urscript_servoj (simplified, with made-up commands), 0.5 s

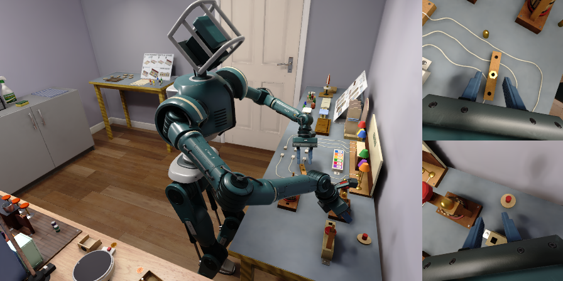R joints 70 32 -89 83 -121 44 24, 604 -88 92, 49 34 -81, 58 -81 2, 36. L joints 24 63 -42 102 -93 60 -52, 424 263 53, 15 -50 -85, -96 -28 0, 42. Torso joints 462. Base. Camera 508 -875 777, -41 78 -48, 90 43 -6
right: servoj([1.2272, 0.5597, -1.5608, 1.4430, -2.1039, 0.7704, 0.4148])
right: rq_move(173)
left: servoj([0.4236, 1.0913, -0.7346, 1.7826, -1.6259, 1.0534, -0.9151])
left: rq_move(159)
set_torso([0.462])
set_base([0.000, 0.000, 0.0000])

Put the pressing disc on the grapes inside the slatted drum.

right: servoj([1.1857, 0.3674, -1.5165, 1.0808, -2.1924, 0.7342, 0.5586])
set_base([0.000, 0.000, 0.0001])
